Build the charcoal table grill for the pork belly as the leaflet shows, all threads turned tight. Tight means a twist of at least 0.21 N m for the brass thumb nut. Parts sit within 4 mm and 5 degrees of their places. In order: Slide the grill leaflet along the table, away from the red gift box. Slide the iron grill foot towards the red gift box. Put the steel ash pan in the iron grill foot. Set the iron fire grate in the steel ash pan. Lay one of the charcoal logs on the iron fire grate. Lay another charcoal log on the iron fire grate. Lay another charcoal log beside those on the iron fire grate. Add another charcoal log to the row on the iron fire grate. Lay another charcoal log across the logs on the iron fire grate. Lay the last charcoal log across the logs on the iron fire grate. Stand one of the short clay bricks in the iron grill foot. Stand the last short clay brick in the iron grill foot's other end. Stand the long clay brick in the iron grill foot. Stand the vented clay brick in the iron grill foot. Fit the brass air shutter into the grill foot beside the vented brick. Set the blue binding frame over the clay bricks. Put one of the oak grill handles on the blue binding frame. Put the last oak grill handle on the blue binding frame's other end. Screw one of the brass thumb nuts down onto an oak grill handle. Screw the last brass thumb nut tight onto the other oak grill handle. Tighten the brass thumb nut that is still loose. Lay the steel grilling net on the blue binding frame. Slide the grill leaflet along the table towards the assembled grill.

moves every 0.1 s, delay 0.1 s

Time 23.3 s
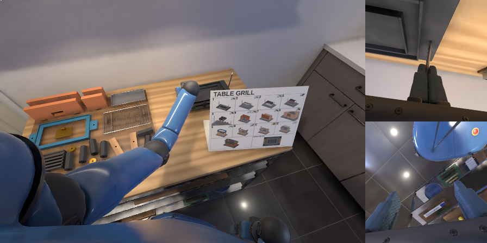C554 R555692253499600500403499523094e537636174 L492666420482571568403500474006e468635307

L466496491
L467495491
L469495491
L469495491
L468494491
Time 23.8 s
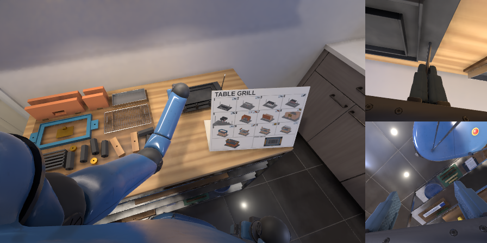C554 R556692253499600500403499523094e537636174 L481666417482572568403500474006e463640303

R497499498 L468494490
L469494490
L469494491
L470494491
L471494491
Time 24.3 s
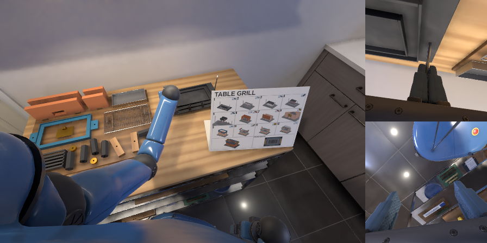C554 R556692253499600500403499523094e538636174 L471666414482572567403500474006e459643299

L473494492
L474494493
L476494493
L478494493
L480494494
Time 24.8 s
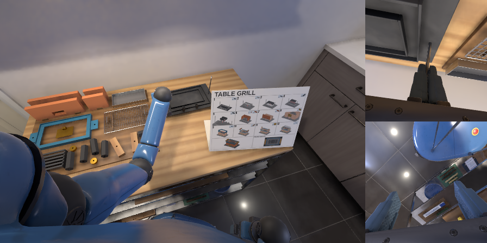C554 R556692253499600500403499523094e538636174 L462666411482572567403500474006e455645296

L481494494
L482495494
L484495495
hold
hold
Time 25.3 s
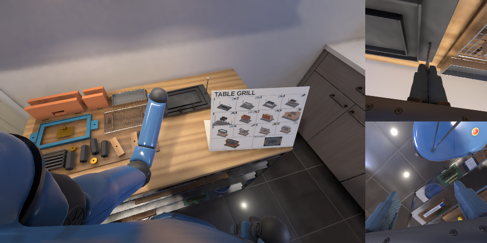C554 R556692253499600500403499523094e538636174 L459666410482572567403500474006e453646295

hold
L498499499500500500500
hold
L499499499
hold
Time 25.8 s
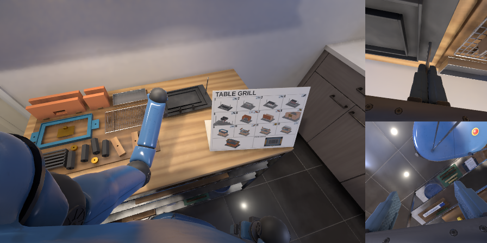C554 R556692253500600500403500523094e539636175 L460666411482572567404500474006e455646296

L500500500 B500500500
hold
hold
hold
L500500500500500500524
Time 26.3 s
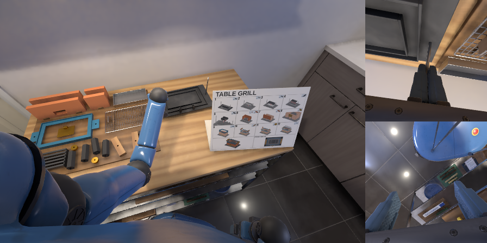C554 R556692253500600500403500523094e539636175 L460666411482572567404500474006e455646296

hold
hold
hold
L500499500
hold
